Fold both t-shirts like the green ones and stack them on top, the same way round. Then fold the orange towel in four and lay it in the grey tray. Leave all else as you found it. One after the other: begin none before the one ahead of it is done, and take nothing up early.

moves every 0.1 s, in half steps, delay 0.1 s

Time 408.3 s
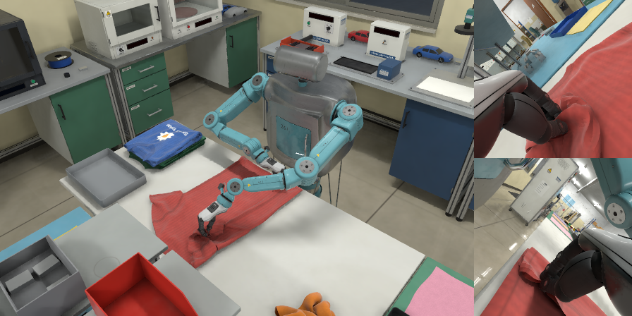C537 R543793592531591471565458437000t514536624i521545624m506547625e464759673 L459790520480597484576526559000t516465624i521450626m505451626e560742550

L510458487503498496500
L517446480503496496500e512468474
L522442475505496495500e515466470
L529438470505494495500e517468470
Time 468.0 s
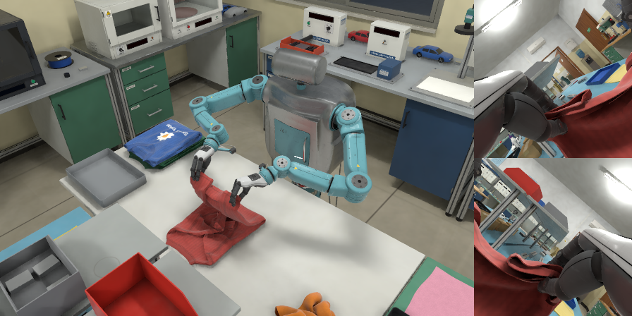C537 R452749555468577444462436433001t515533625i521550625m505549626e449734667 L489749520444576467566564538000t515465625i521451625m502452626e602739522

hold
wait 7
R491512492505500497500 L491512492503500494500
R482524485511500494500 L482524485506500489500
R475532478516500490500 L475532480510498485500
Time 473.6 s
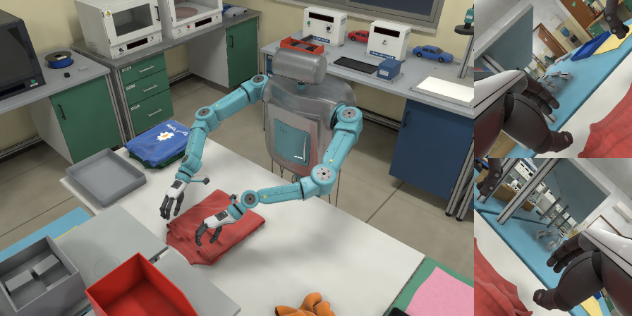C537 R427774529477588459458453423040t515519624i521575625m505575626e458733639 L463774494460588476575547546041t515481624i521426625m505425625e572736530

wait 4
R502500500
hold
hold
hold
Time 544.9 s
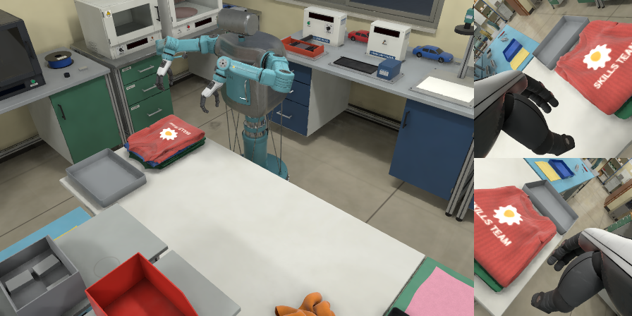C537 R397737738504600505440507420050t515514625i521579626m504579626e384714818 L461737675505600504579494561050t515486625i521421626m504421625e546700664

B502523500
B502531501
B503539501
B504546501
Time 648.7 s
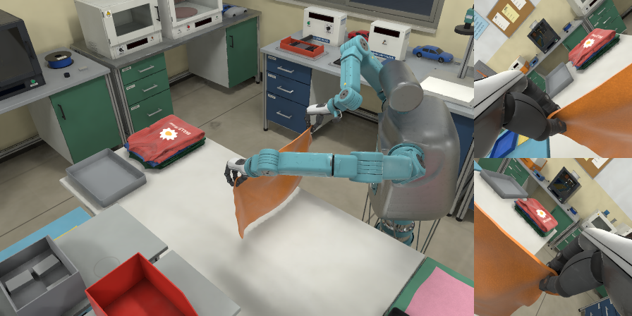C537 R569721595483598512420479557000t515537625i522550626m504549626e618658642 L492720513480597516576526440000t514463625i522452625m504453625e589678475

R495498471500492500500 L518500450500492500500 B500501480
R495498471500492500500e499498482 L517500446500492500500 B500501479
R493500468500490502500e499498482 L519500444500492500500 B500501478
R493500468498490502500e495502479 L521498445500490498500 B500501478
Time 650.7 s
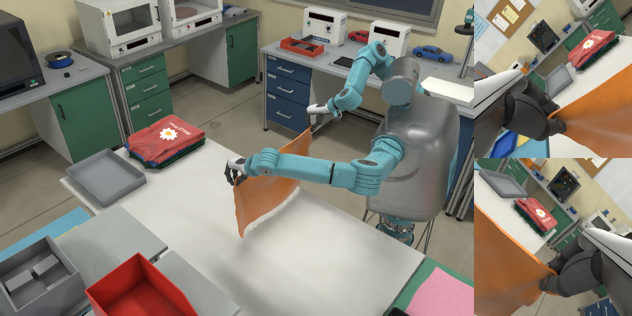C537 R569720595483598512421479557000t515537625i522550626m504549626e634662636 L492720514479596517575526440000t515463625i522452625m504453625e588684471

R494500473498492500500 L516500452500492498500 B500501481
R496500475500492500500 L517500456500494498500 B500501482
R496500477500492500500 L515498458500494500500 B500500483
R496500477500494500500 L513500459498494500500 B500500485
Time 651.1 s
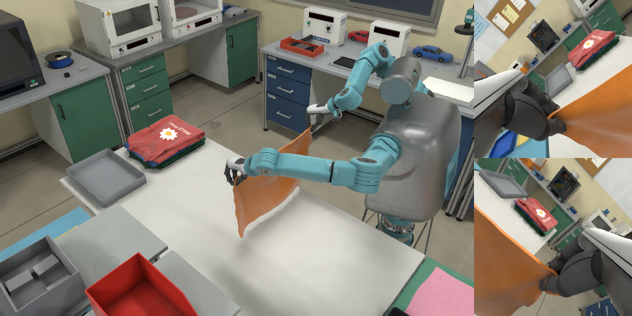C537 R569721595483598512421479557000t515537625i522550626m504549626e637663635 L492720514480597517575526440000t515463625i522452625m504453625e588683473

R495500479500494500500 L512500463498494500500 B500501486
R495500481500494500500 L511500467500494500500 B500501487
R495500483500494500500 L511500469500494500500 B500500488
R498500486 L510500473500496500500 B501500489
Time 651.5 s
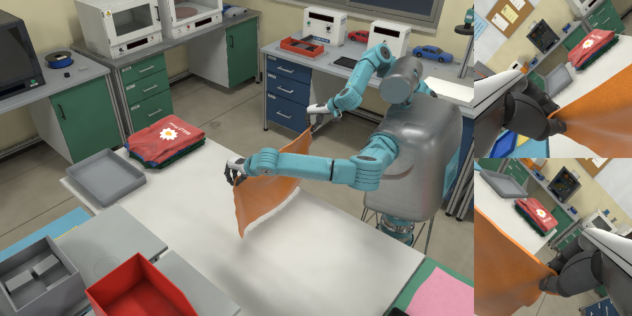C537 R569721595483598512420480557000t515537625i522550626m504549626e638664634 L492720514480597516575526440000t515463625i522452625m504453625e588683474

R500498488500496500500 L508498477500496500500 B500500491
R498500489 L505500481 B500500493
R497500491 L506500485500498500500 B500500494
R499500494500498502500 L504500490500498500500 B500501495
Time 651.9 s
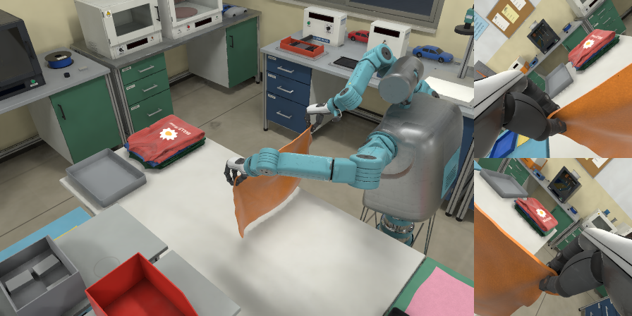C537 R569721595483598512420480557000t515537625i522550626m504549626e640665634 L492720514480596517575526440000t515463625i522452625m504453625e588682475

R499500496 L501500494 B500501497
L501500494
hold
hold
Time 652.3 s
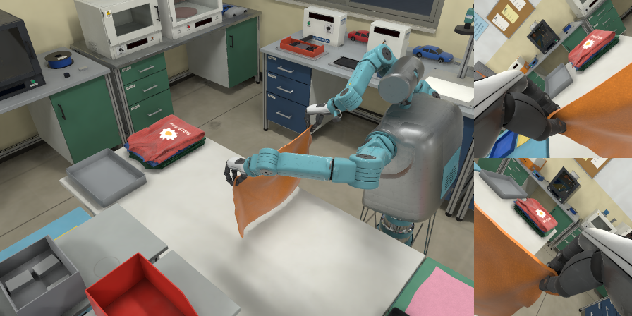C537 R569721595483598512421479557000t515537625i522550626m504549626e640665634 L492721514480596517575526440000t515463625i522452625m504453625e588682476

hold
hold
hold
hold
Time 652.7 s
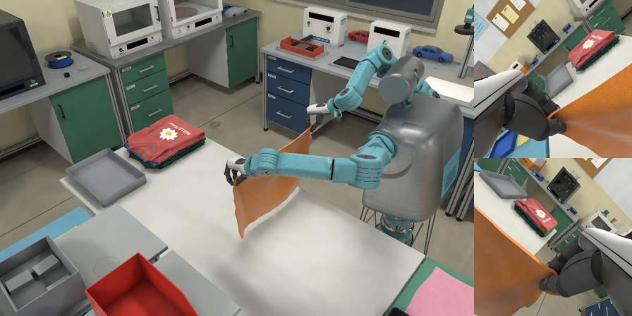C537 R569721595482598512421479557000t515537625i522550626m504549626e640665634 L492720514480596517575526440000t515463625i522452625m504453625e588682476

hold
hold
hold
hold
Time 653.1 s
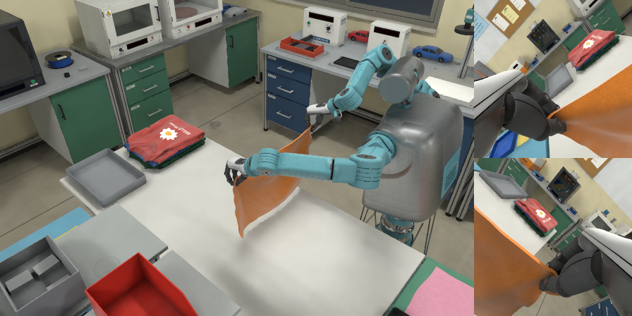C537 R569721595482598512421479557000t515537625i522550626m504549626e640665634 L492720514480596517575526440000t515463625i522452625m504453625e588682476

hold
hold
hold
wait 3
R500510502500498500500 L496510499498500498500
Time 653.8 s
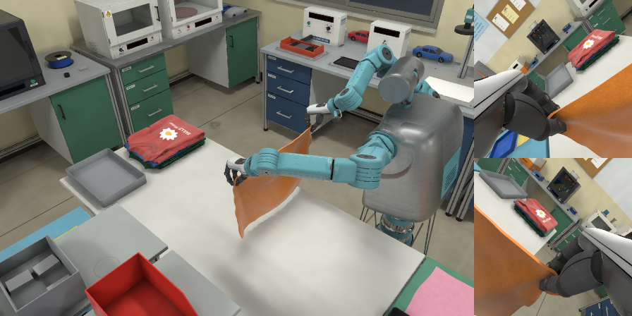C537 R569721595482598512421479557000t515537625i522550626m504549626e640665634 L492720514480596517575526440000t515463625i522452625m504453625e588682476

R497518504498496498500e488516514 L494518499496500497500
R495524505498496498500e483524520 L492524501497502495500
R495526505498496498500e483526520 L489526502497502495500
R493528507500494498500e483528520 L487528504495502495500
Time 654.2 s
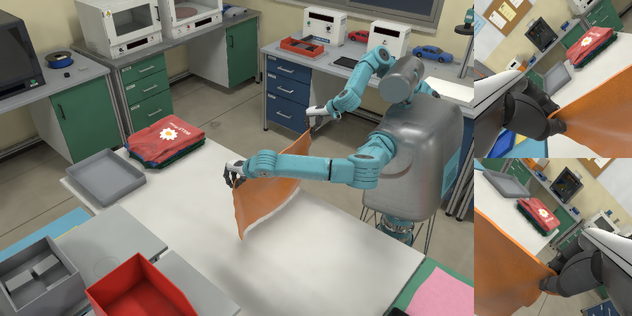C537 R568724595483598511419480555000t515537625i522550626m504549626e638668636 L491724514482597515576524439000t515463625i522452625m504453625e586683476

R492528511501494496500e482534525 L487530506495500495500
R490528513499496496500e484532524 L487530508495500493500
R488528512496496497500e484532522 L484528510495500495500
R485528516498498498500e486536526 L482528513497500495500
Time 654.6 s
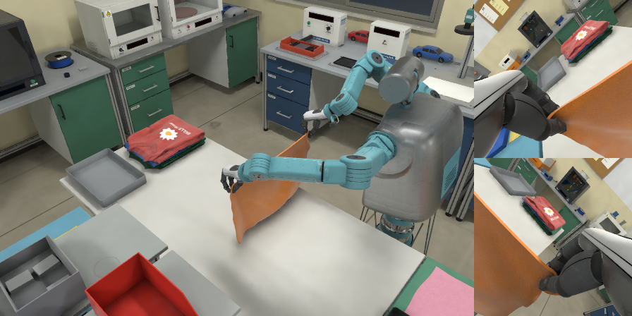C537 R567730597485598509417483552000t515537625i522550626m504549626e634674641 L489730515486598512576518438000t515463625i522452625m504453625e582685478

R483528520498500498500e482544523 L479528517496500497500
R478528523499500496500e483544520 L476528523496500497500
R474528524499500496500e487540518 L474526524498500498500
R472526526496500497500e489538518 L474526526498500498500
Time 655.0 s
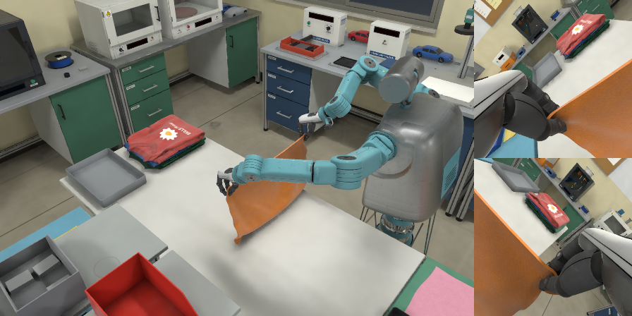C537 R563736601488599508416486552000t515537625i522550626m504549626e631683645 L484736519489599509576514437000t515463625i522452625m504453625e576687481

R471528528496500497500e487542516 L473528528496500497500
R471528530498500498500e490536515 L473528530496500497500
R473530528498500498500 L472528526498500498500
R474530524e492544513 L474530524
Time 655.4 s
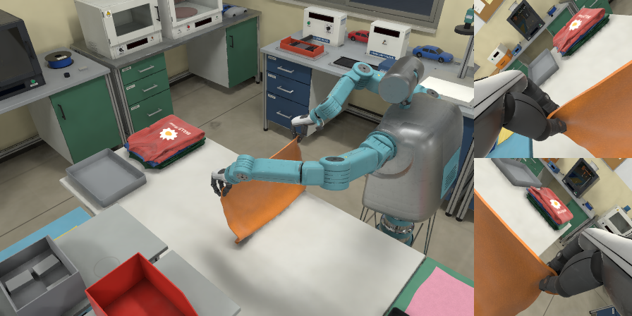C537 R557742607490599506416489552000t515537625i522550626m504549626e628691649 L479742525491599507577511437000t515463625i522452625m504453625e568691485

R476530523e492542511 L474532524
R476532524e494540509 L474532524
R476532524e493544507 L474532522
R476532524 L476530523
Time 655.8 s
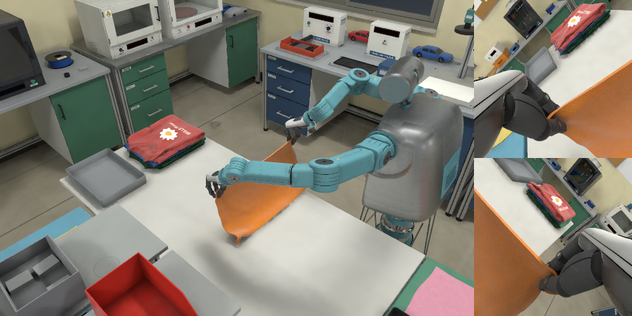C537 R551749612491599505415490552000t515537625i522550626m504549626e627700651 L473749530492599507577510437000t515463625i522452625m504453625e562696490

R476532524 L476532523
R476528523e498528502 L476530523
R478528521e498536502 L476528523
R478528521e498532500 L476528523
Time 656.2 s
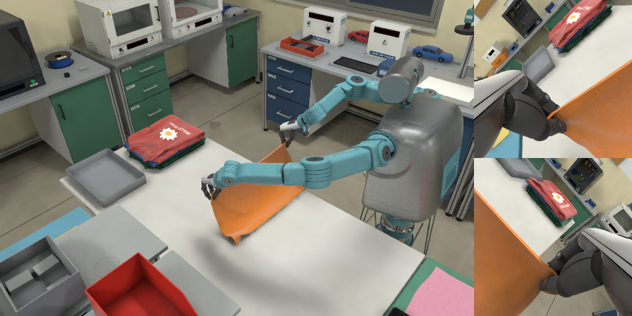C537 R546755617491599505415490552000t515537625i522550626m504549626e626707652 L468755535492599507577511437000t515463625i522452625m504453625e557698496

R478528521502500502500 L476528521
R478526521 L479528519502500502500
R479524519502500502500e500526498 L479526519
R481524519e500532498 L481524517502500502500
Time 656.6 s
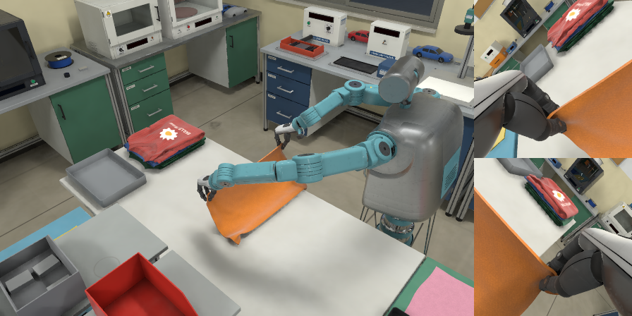C537 R542761621491599506416489552000t515537625i522550626m504549626e625712651 L463761539491599507576511436000t515463625i522452625m504453625e552700503

R483524518500500502500 L483522518502500502500
R485520516502500502500 L483518516
R486518514 L484516514502500502500
R486516514502500502500 L486516512
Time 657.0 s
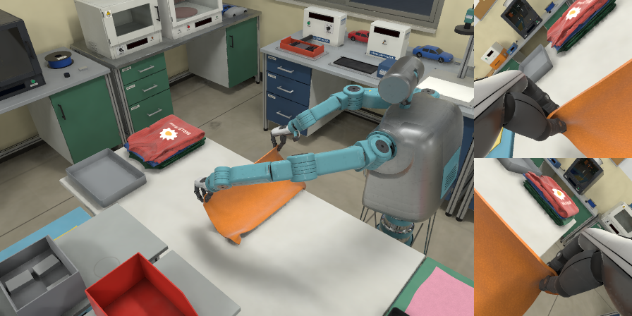C537 R538766625489599507416487552000t515537625i522550626m504549626e625718650 L459766543490599508576513437000t515463625i522452625m504453625e548703509

R488514512 L488516510
R495508507 L493510507
hold
R500500500
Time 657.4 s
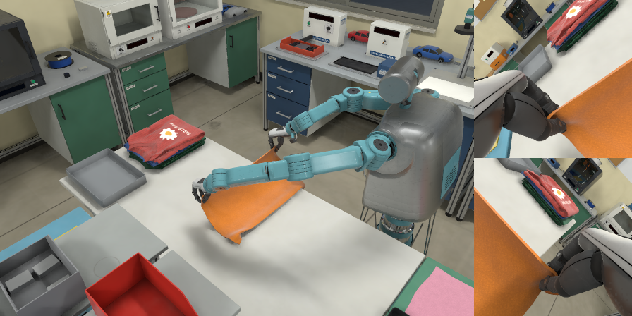C537 R535769628488599508416486552000t515537625i522550626m504549626e625719649 L457769545490599509576514437000t515463625i522452625m504453625e546707513

hold
hold
hold
R507498495500502502500 L507498493500500502500
R514498488502504502500 L514498488502500502500
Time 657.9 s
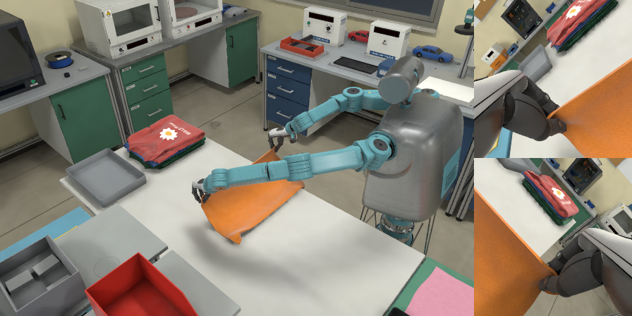C537 R535769628488599508416486552000t515537625i522550626m504549626e625719649 L457769545489599509576514437000t515463625i522452625m504453625e546707513

R519498485502504502500 L519498485504502503500
R519500483502506502500e503510505 L521498483503502505500
R521500483501506504500e503518505 L523498483
R524500479503506505500e502516500 L525498482504502503500
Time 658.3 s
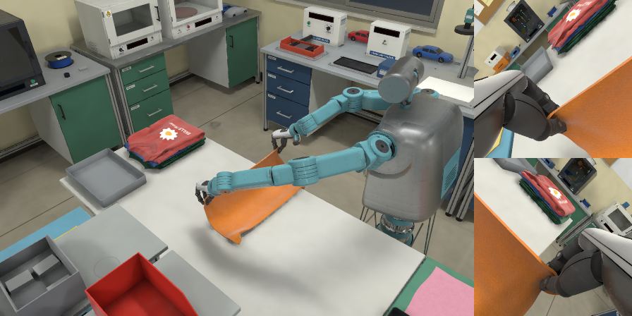C537 R539769624486599509418483555000t515537625i522550626m504549626e625720650 L461769542487599511575517436000t515463625i522452625m504453625e550705506

R526500480503508505500e500506498 L526500478503504505500
R526502476504508503500e501506496 L526502474503504505500
R526502474505506505500e501514496 L528502474505502505500
R528502474505504507500e504524499 L531502473507500507500
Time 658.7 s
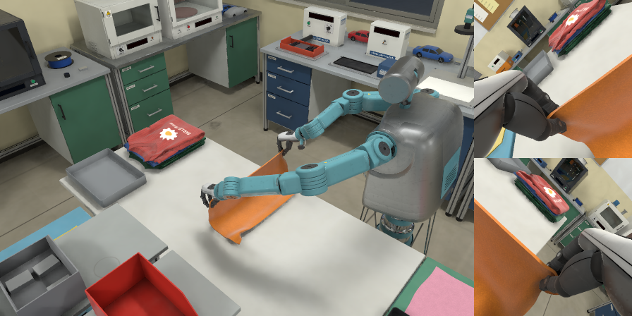C537 R544769620483598512422479559000t515537625i522550626m504549626e626723650 L466769537484598513573521435000t515463625i522452625m504453625e555706496

R531506473507502509500e504524499 L530506474509500508500
R531510471509500509500e505528495 L530510476509502508500e550604451
R529514470509500509500e506536491 L531516473509502509500
R529514472509500509500e506540489 L529516470508500511500
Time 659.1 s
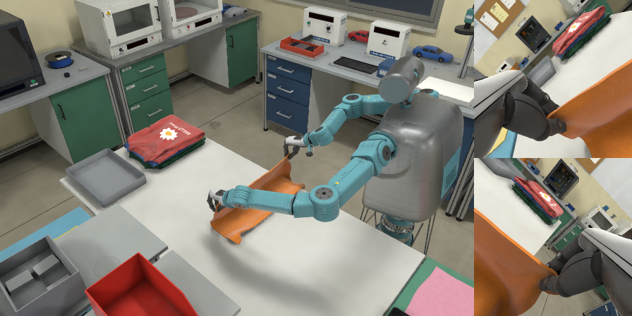C537 R551770614477596518424471558000t515537625i522550626m504549626e626728649 L472770532478596520571530437000t515463625i522452625m504453625e565722484

R528518474508500511500e508544487 L527518470508500511500
R526522474508500511500e511546483 L524522474509500509500
R524528476510500512500e511546482 L524526476510500512500
R524530477510500512500e513546480 L524530477510500512500
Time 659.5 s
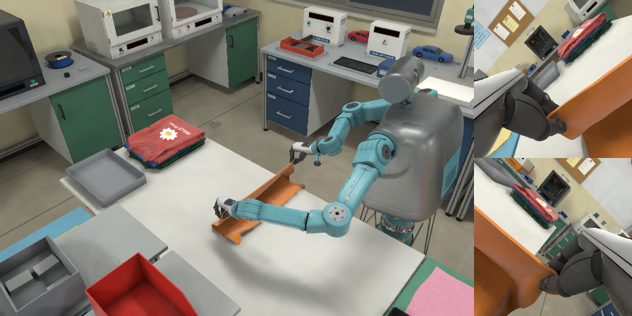C537 R556774608469592523427461556000t515537625i522550626m504549626e628737646 L478774527470592526569539439000t515463625i522452625m504453625e575736480

R521532481510500512500e515546480 L521532481510500512500
R517532482508500511500e517546480 L517530482511500510500
R516534486508500511500e517546480 L515532484509500509500
R514532488509500509500e519542481 L512532486507500509500
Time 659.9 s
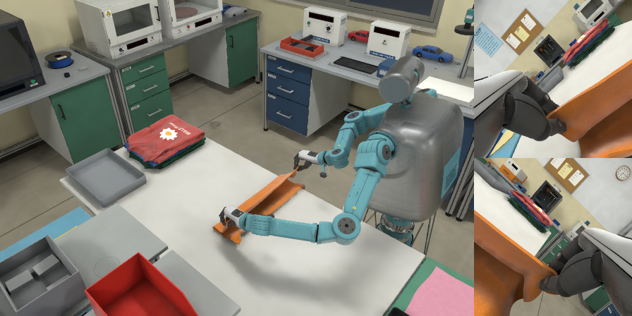C537 R560781605461587529431451553000t515537625i522550626m504549626e631747642 L482781523463587533565550442000t515463625i522452625m504453625e583748480

R512530488507500509500e519540481 L512532488507500507500
R510530489507500509500e521538481 L512530490509500508500
R509530491507500507500e519532483 L509528491507500507500
R507526493507500507500e516526486 L507526493507500507500
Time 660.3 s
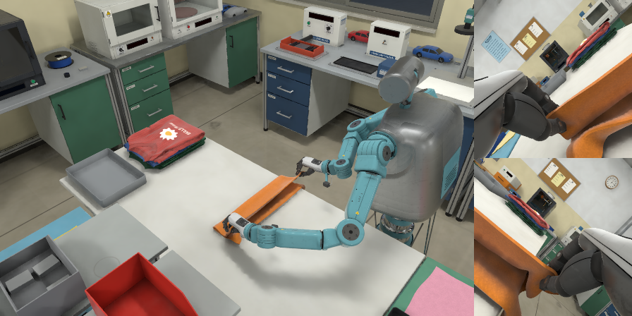C537 R562787602455583534435444550000t515538625i522550626m504549626e635756638 L484787520457582537562557446000t515463625i522452625m504453625e588757483

R507522495505500507500e514522488 L505524495505500507500
R505520497505500507500e514518490 L503520496505500507500
R502512498e509512493 L502512498
Re502504498
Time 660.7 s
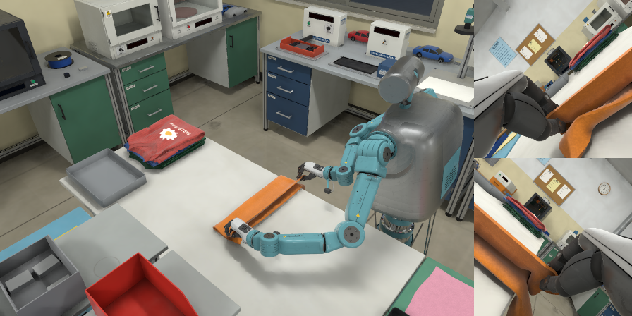C537 R563792602451579537437439548000t515538625i522550626m503549626e639761635 L485792519453579541559562448000t515463625i522452625m504453625e590763487

hold
R500500500
hold
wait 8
R500488500498498498500e504504503 L498486498498500498500
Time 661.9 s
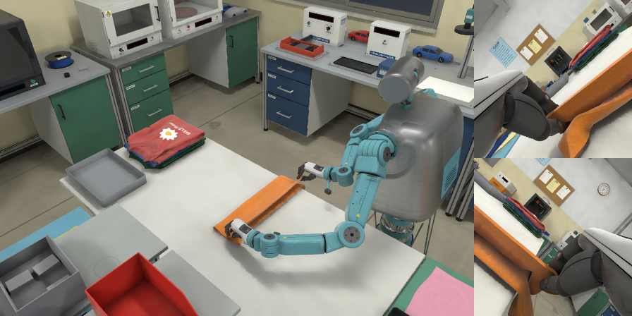C537 R563792601451579537437439548000t515538625i522550626m503549626e639761635 L485792519453579541559562448000t515463625i522452625m504453625e590763488

R500474500495498495500e507508505 L498472498495498493500
R500462500493498493500e510510504 L498462500493498491500
R500458502493498491500e508510501 L498458500491498491500
R500454502494498489500e504506499 L496454497491498491500
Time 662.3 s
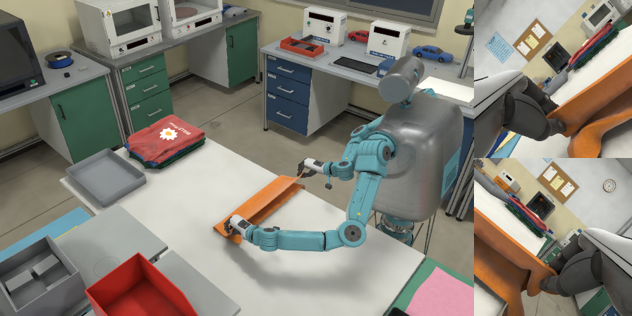C537 R564786601454582533434443549000t515538625i522550626m504549626e640762636 L485786519457582537562557446000t514463625i522452625m504453625e590758484

R500452500492498489500 L498450498492498489500
R500448498492498489500 L500446498492498489500
R500444500492498489500 L500444500490498488500
R500440500492498489500e472464508 L500442500490498488500
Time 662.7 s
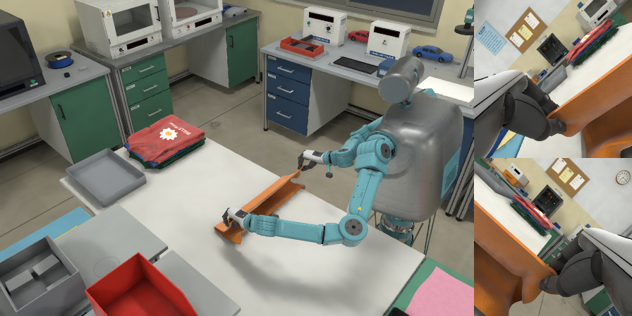C537 R564775601461588528429452552000t515538625i522550626m504549626e639762635 L485775518464588531568548444000t514463625i522452625m504453625e588747477

R502438498492500489500e463446514 L500438498492500489500
R503436496492500489500e459430518 L503436496492500489500
R503436494490500488500e453398531 L503436494490500488500
R505434495490500488500e449360540 L505436495490500488500
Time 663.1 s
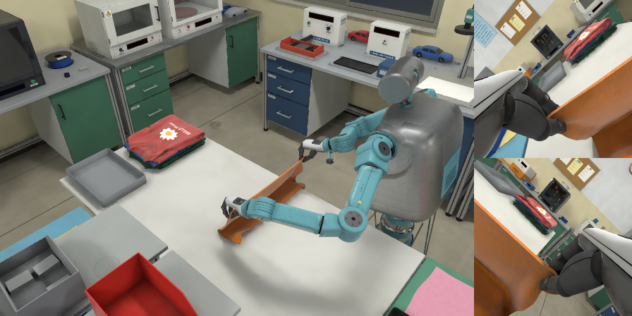C537 R564763600469593521425462554000t515538625i522550626m504549626e632751638 L486762518471593524572538441000t514463625i522452625m504453625e585736474

R507434495492500487500e460348536 L505434495490500488500
R509434493492500487500e476360523 L507434493492500489500
R511434492492500489500e489376508 L509434491491500491500
R514434490493500491500e498386500 L510436489493500493500
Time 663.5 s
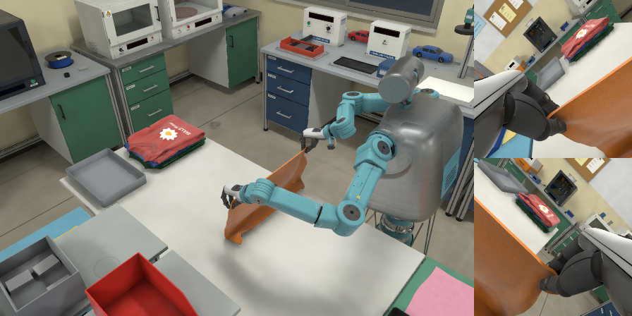C537 R566749599477596516422472556000t515538625i522550625m504549626e624722644 L487748516479596518574528439000t514463625i522452625m504453625e581729474

R514434488493500491500e505398495 L512436486495500493500
R517438484495500491500e509414491 L515438484495500493500
R519442483495500493500e512422488 L517442482493500493500
R519450481495500493500e514430488 L519450481495500493500e491490505
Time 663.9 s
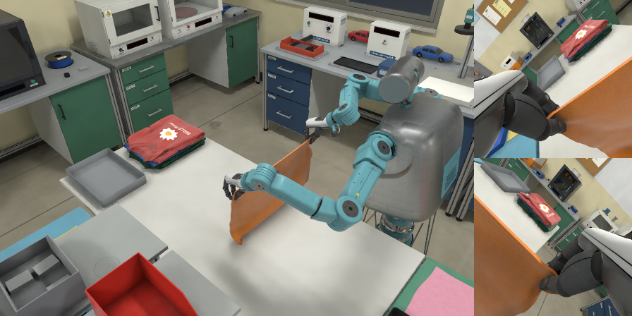C537 R570735596482598513421478557000t514538625i522550625m504549626e625700644 L491735513484598514576521438000t514463625i522452625m504453625e578725475

R519458481495500493500e516438486 L520458479495500495500
R524464477e521434483 L522466477497502495500
R526470476496500497500e524434479 L526470476497502495500
R528476474e530430476 L528476474
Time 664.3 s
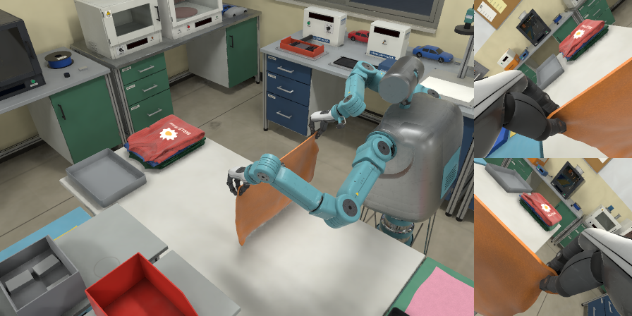C537 R575727591486598510420483557000t514538625i522550625m504549626e628685640 L495726508488599511576517437000t514463625i522452625m504453625e576723475

R528480474499500496500e533432471 L526480474498500498500
R526484476499500496500e533440471 L524484474498500498500
R522488477e533450473 L522488477498500498500
R514492488e521468483 L514494488
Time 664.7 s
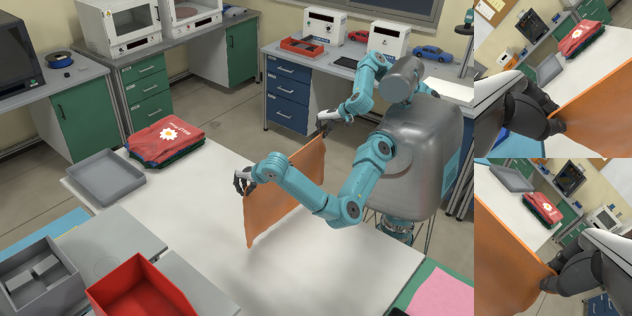C537 R580723585488599508420485558000t514538625i522550625m504549626e635671634 L501722503489599510576515437000t514463625i522452625m504453625e577723475

Re509488495
R500500500 L500500500
hold
hold
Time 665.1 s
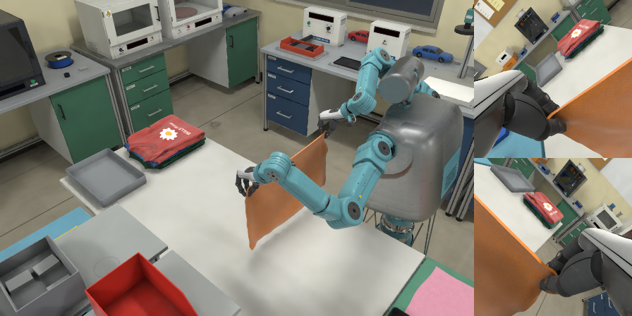C537 R581722584488599508420485558000t514538625i522550625m504549626e638667632 L502722502489599509576514437000t514463625i522452625m504453625e578724474

hold
hold
hold
hold
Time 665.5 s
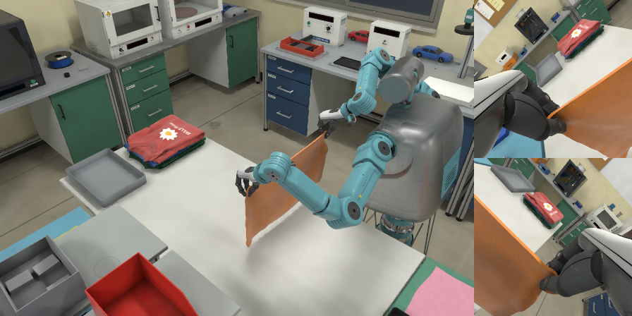C537 R581722584488599508420485558000t514538625i522550625m504549626e638667632 L502722502489599509576514437000t514463625i522452625m504453625e578723474

hold
hold
hold
hold
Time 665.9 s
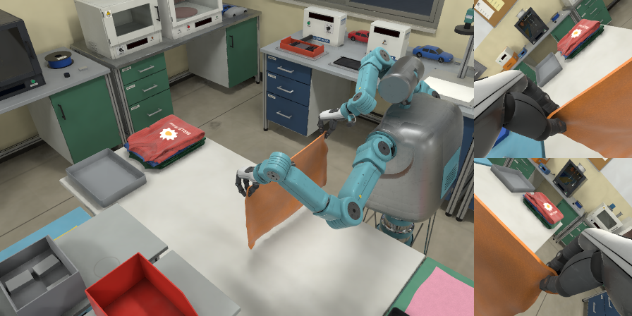C537 R581722584488599508420485558000t514538625i522550625m504549626e638667632 L502722502489599509576514437000t514463625i522452625m504453625e578723474

hold
hold
hold
hold
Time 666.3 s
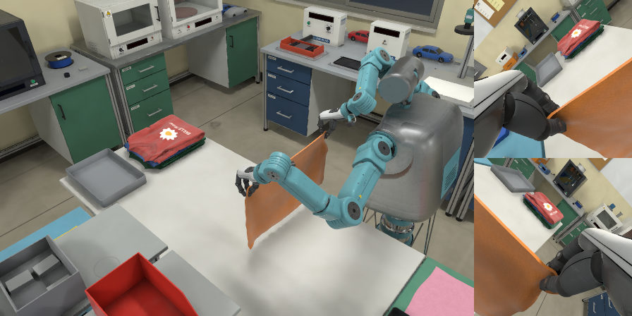C537 R581722584488599508420485558000t514538625i522550625m504549626e638667632 L502722502489599509576514437000t514463625i522452625m504453625e578723474

hold
hold
hold
hold
